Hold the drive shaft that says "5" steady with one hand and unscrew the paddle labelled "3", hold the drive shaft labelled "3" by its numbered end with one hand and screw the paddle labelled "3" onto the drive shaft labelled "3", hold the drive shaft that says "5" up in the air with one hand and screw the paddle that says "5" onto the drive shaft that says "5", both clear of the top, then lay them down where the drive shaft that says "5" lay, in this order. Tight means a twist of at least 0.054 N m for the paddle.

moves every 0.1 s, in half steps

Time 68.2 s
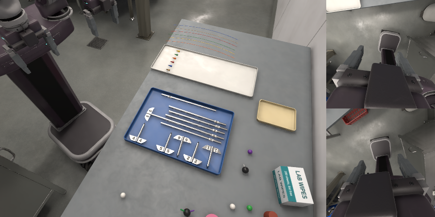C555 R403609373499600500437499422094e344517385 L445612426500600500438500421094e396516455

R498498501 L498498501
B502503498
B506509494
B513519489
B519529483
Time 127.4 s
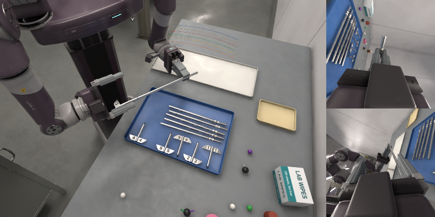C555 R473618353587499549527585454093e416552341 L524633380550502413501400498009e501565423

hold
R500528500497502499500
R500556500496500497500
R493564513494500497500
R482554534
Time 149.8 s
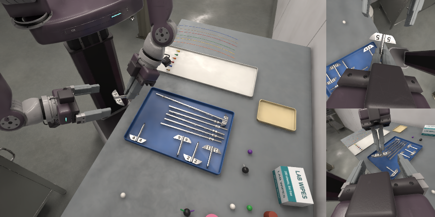C555 R455619345582533546549500413093e402536344 L473625352450582471450500586009e489522406

R502500504494498497500
R505500504485494492500 L501498502
R508502507472488485500
R511502508459484478500
R514504511449478472500
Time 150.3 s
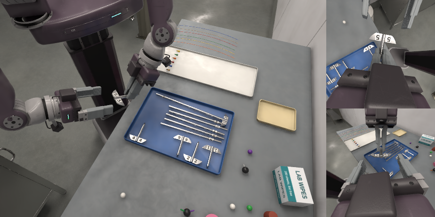C555 R457620345582534546554478419093e404537345 L473625352450582471450500586009e489522406

R515504512440474468500
R517504511437474465500
R516504510437474465500
R517506511437474465500
R518506513438474467500
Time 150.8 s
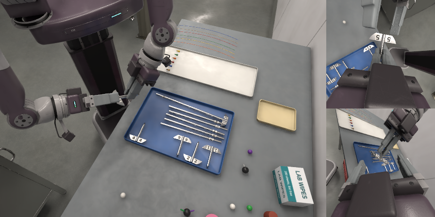C555 R461622348582534546553425460093e407538347 L473625352450582471450500586009e489522406

R521506514440476468500
R523508515446478469500
R523508515453480475500
R521508514463484481500
R515504512475490486500
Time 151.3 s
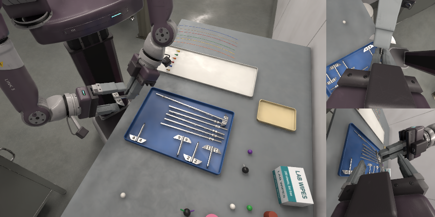C555 R467624350582535546535407509093e411540349 L473625352450582471450500586009e489522406

R509502509484494490500
R505500504
hold
R501498502500500500500
R499498503
R499498503500500500460
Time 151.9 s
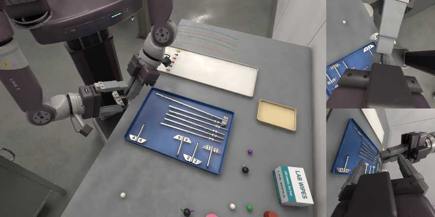C555 R468625351582535546530406517093e412541350 L473625352450582471450500586009e489522406

R499498503500500500460
R501498502499500498460
R501498502499500498460
R501498502500500500460
R499498503500500500483
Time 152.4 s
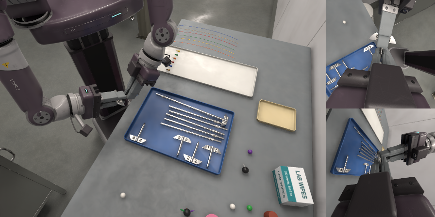C555 R468625351582534546530406517009e412541350 L473625352450582471450500586009e489522406

hold
hold
L499498503500500500510
hold
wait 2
L503500505
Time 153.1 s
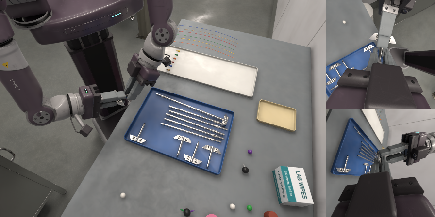C555 R468625351582534546530406517009e412541350 L473625352450582471450500586019e489522406

L509502509
L518506513
L530510518
L541516526
L550520531499502498500
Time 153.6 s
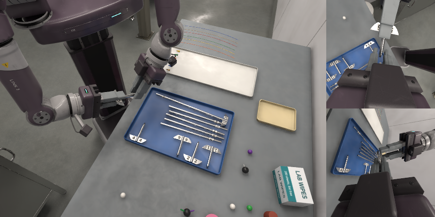C555 R468625351582534546530406517009e412541350 L479628356450582471450500586019e493523407

L555528528501508493500
L560534521502518487500
L564542510502530478500
L567550499502540470500
L567556490501548463500
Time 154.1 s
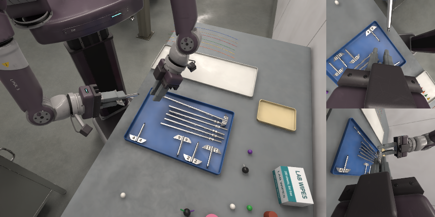C555 R468625351582534546530406517009e412541350 L496638359457589481469505595019e501531405

L567562486502554461500
R499496503 L568570483503554458500
L567580481503554458500
L561582482500550462500
L554578483500544466500
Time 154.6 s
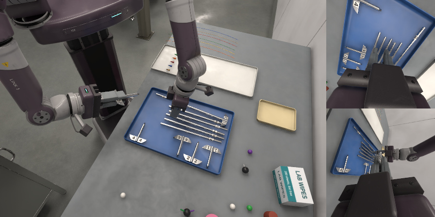C555 R468625351582534546530406517009e412541350 L513657355485599498518505598019e501549397

L543564487500534473500
L528546490499524480500
L515524494500514487500
L506508499
L500500500498502496500
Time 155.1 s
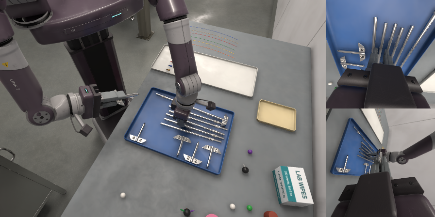C555 R468625351582534546530406517009e412541350 L520668352500600501537499593019e500559394

hold
hold
L501498502500500500493
L501500502
L499504503
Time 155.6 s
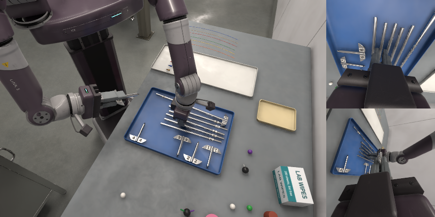C555 R468625351582534546530406517009e412541350 L520668352500600500537500593012e500560394

L499508503498498501500
L499510503
L499512503
L499514503
L499514503
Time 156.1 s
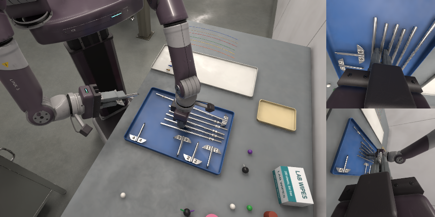C555 R468625351582534546530406517009e412541350 L520671352500600500537500593012e500563394

L499514503
L499512503
L499508503
L499504503
hold
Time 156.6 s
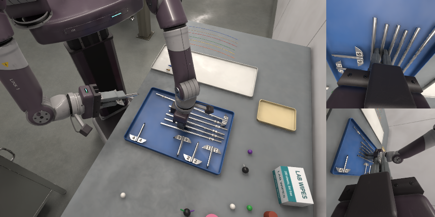C555 R468625351582534546530406517009e412541350 L520674352500600500536500593012e500565394

hold
L499502503500500500488
hold
hold
hold
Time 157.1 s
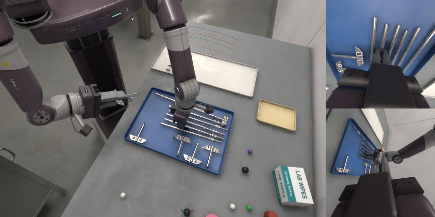C555 R468625351582534546530406517009e412541350 L520674352500600500536500593009e500565394

hold
L499494503
L499484503
L497466504501496502500
L494450505501492502500
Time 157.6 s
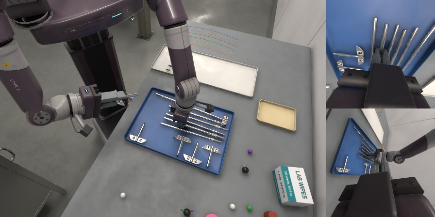C555 R468625351582534546530406517009e412541350 L520671352499600500535500594009e500562394

L489430510500488504500
L485416515501482506500
L477410521504472512500
L470414525503462514500
L463426528500454518500
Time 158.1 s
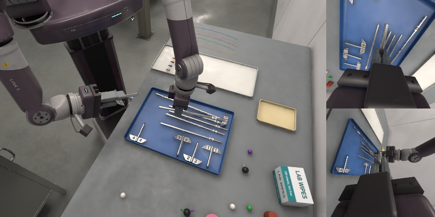C555 R468625351582534546530406517009e412541350 L515651356492600500515502599009e499542398

L457440534499450521500
L454454537499444523500
L454462537497442524500
L458468533496446522500
L465474527497454520500
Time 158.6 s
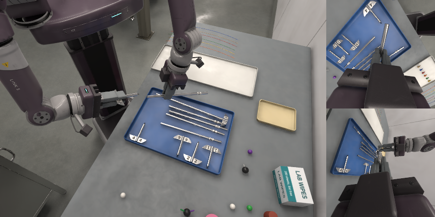C555 R468625351582534546530406517009e412541350 L504641364476597490470503595009e499528406

L475480522498468514500
L483486515499478507500
hold
hold
L499498503501500502500
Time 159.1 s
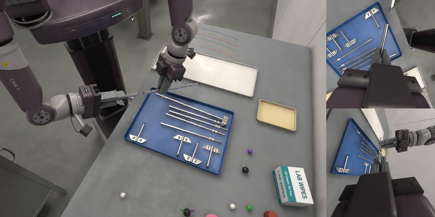C555 R468625351582534546530406517009e412541350 L500637368471594483450500587009e498525409

hold
hold
R502500504496498497500 L499498503499500498500
R505502504494496497500
R506502508491496496500
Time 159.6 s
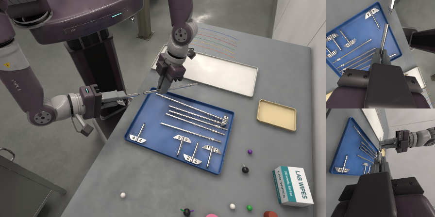C555 R469625351582534546528406519009e412542350 L500637368471594483450500586009e498525409

R508502507490496494500
R508502507492494493500
R508504507493494495500
R507502505
R505500504
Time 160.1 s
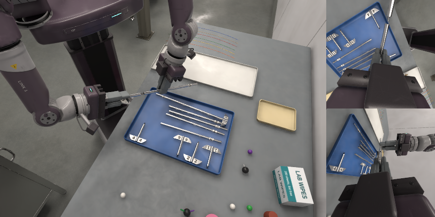C555 R471626352581534547523406527009e414543350 L500637367471594483450500586009e498525409

R500498504499500498500
hold
hold
hold
hold
R502500504502502499500
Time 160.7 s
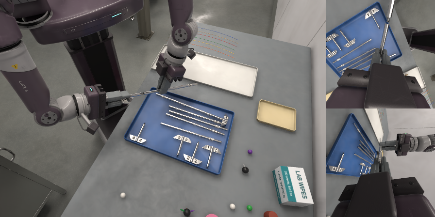C555 R471626353582533547522406527009e414543350 L500637367471594483450500586009e498525409

hold
R503500505
R503500505
R503500505
R505500504
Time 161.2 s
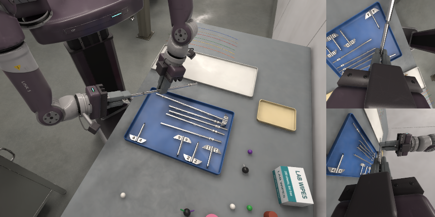C555 R472627353582533547522406526009e415544351 L500637368471594483450500586009e498525409

hold
hold
R502498504
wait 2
R502498504526510516500
R502498504555522532500
R502498504574530543500
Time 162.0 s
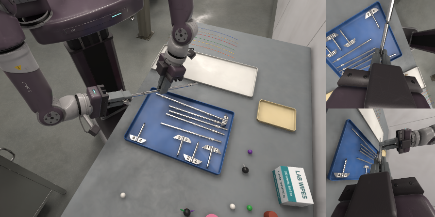C555 R473627353582533547534406506009e415544350 L500637368471594483449500586009e498525409

R502498504583534547500
R502498504586534548500
R502498504586534548500
R502496504586534548500
R502496504587536550500
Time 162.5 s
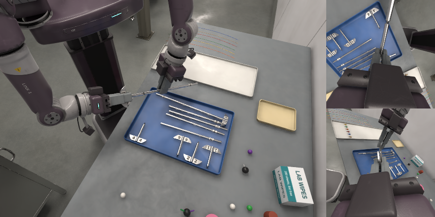C555 R473627353582533547557453433009e416543347 L500637368471594483449500586009e498525410

R502498504586536548500
R504498503586536548500
R504498503586536548500
R504498503586536548500
R504498503586536548500
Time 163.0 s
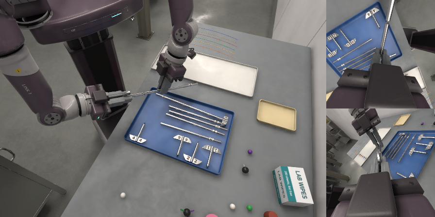C555 R473627353582533547534539414009e417542346 L500637367471594483450501586009e498525410

R503498501586536548500
R503498501586536548500
R503498501583536547500
R504498503577534544500
R501500502568530539500
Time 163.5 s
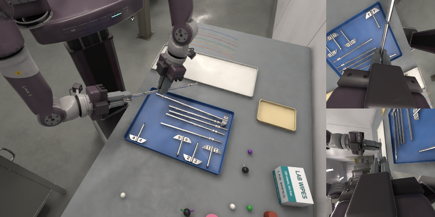C555 R473627353582533548483592465009e418542344 L500637367471594482449501586009e498525410

R498498501541518524500
R495496498516508510500
hold
R496496497
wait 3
R499498503500500500500
hold
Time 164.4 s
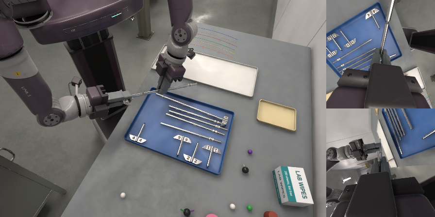C555 R472627353581533548471594484009e418541343 L499637367471594483449500586009e498525409

hold
hold
R499498503
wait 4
R499498503500500500540
R499498503500500500540
R499498503500500500540
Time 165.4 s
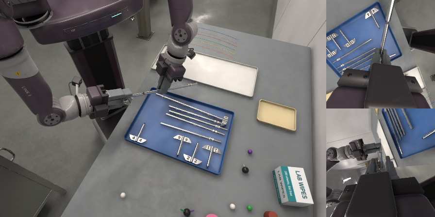C555 R472627353582533548471594485029e418541343 L500637368471594483450500586009e498525409

R498498501500500500540 L499496503
R499498503500500500540
R499498503
hold
hold
R499494507497500499500
